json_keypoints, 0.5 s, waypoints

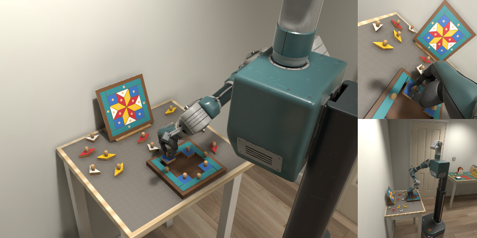R 405 -72 64, -2 0 -100, 99 -17 -2, 3, tips 15 33 124, 16 58 125, 7 45 64, -10 42 58, -22 41 52. Camera -163 673 923, 46 -65 -61, -80 -60 3
{"arm": {"points": [407.4, -72.0, 184.3, 393.7, -70.1, 64.5, 416.2, -74.0, 64.1], "thumb": [15.4, 33.5, 124.0], "index": [15.8, 57.8, 125.2], "middle": [6.6, 44.9, 64.2], "ring": [-9.7, 41.6, 57.6], "little": [-21.8, 41.0, 51.9]}}

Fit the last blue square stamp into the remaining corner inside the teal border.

{"arm": {"points": [409.1, -71.2, 159.5, 396.7, -69.2, 39.7, 416.4, -72.6, 39.3], "thumb": [16.1, 39.7, 122.6], "index": [16.8, 51.3, 123.2], "middle": [6.6, 44.8, 64.0], "ring": [-9.7, 41.7, 57.5], "little": [-21.2, 40.2, 52.5]}}
